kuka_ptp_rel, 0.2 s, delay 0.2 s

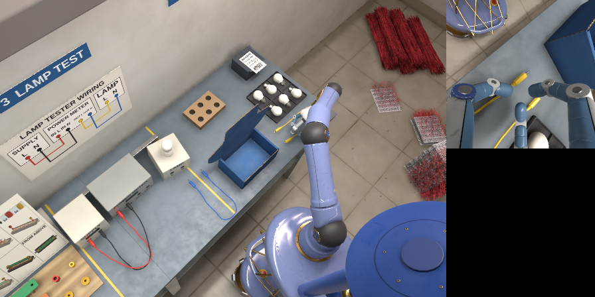R joints 15 59 -46 73 55 98 -103, 486 -224 49, -5 57 -82, 81 50 30, 26, tips 0 -21 133, 18 11 133, -19 11 133. Torso joints 457. Base. Camera 68 539 1437, 33 -29 -90, -54 -84 7

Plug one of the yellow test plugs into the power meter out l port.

PTP_REL {A1 -1.33, A2 0.69, A3 -0.03, A4 2.31, A5 1.33, A6 -2.08, A7 -0.88}
GRIP(26.6)
